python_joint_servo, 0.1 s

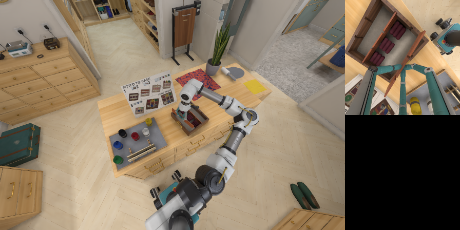R joints 121 76 -102 105 -82 98 107, 468 -372 120, 4 1 -100, -20 98 1, 1, tips 0 -9 199, 5 4 199, -4 4 199. Torso joints 274. Camera 122 -48 924, 43 -29 -85, -56 -83 0
arm.servo_j([2.114, 1.333, -1.787, 1.834, -1.430, 1.705, 1.866])
arm.gripper.move(0.001)
arm.move_thumb(0.000, -0.009, 0.199)
arm.move_index(0.005, 0.004, 0.199)
arm.move_middle(-0.004, 0.004, 0.199)
torso.move(0.274)

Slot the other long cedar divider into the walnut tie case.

arm.servo_j([2.106, 1.398, -1.781, 1.786, -1.474, 1.718, 1.892])
arm.gripper.move(0.015)
arm.move_thumb(0.000, 0.008, 0.193)
arm.move_index(-0.014, -0.008, 0.189)
arm.move_middle(0.014, -0.008, 0.190)
